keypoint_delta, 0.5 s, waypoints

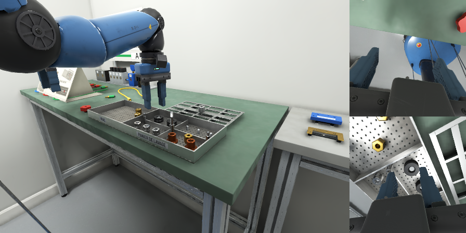R -66 159 531, 0 100 0, 84 0 55, 40. L -478 125 667, 0 100 0, 77 0 -63, 94. Base. Camera 224, -1 36 93, 100 2 0

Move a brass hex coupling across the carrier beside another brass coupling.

R437512518502500520498500482 L500500500499500500499500500 B500500500
